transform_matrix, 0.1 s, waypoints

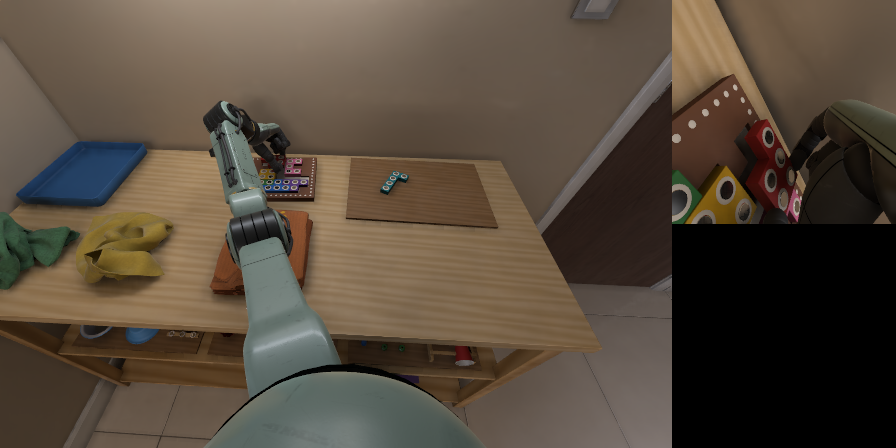R 851 230 32, 4 -51 -86, 100 8 0, 28, tips 22 24 131, 22 89 132, 8 54 76, -14 52 68. Base. Camera 108 6 586, 66 5 -75, 8 -100 0
matrix: -0.067 0.997 0.036 0.851 0.857 0.076 -0.509 0.230 -0.510 -0.003 -0.860 0.032; gripper: 0.028; thumb: 0.022 0.024 0.131; index: 0.022 0.089 0.132; middle: 0.008 0.054 0.076; ring: -0.014 0.052 0.068
base: 0.000 0.000 0.000

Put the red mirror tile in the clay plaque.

matrix: -0.068 0.997 0.037 0.852 0.857 0.077 -0.509 0.230 -0.510 -0.003 -0.860 0.028; gripper: 0.014; thumb: 0.023 0.034 0.128; index: 0.023 0.080 0.129
base: 0.000 0.000 0.001
